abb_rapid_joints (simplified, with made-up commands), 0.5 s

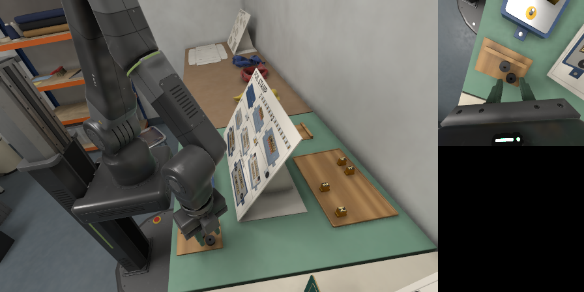R joints 40 37 111 0 32 -160, 301 -284 43, 0 0 -100, 86 50 0, 35. Torso joints 444. Base. Camera 370 -568 541, -1 78 -62, 98 -10 -14
MoveAbsJ [39.5,36.7,111.3,-0.1,31.9,-159.8], v10, fine, tool0;
g_MoveTo 35.1;
Set_torso [443.7];
Set_base [0.0,0.0,0.0];

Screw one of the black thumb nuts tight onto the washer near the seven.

MoveAbsJ [39.3,37.8,111.5,-0.3,30.5,-159.3], v10, fine, tool0;
